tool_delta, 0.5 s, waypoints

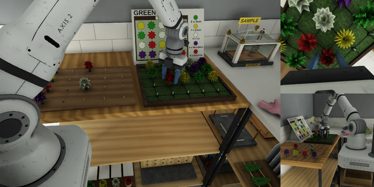R 143 440 669, 0 100 1, 79 0 -62, 52. Base. Camera 499, 1 62 78, 100 -2 0

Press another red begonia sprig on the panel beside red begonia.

R500499497500500500516
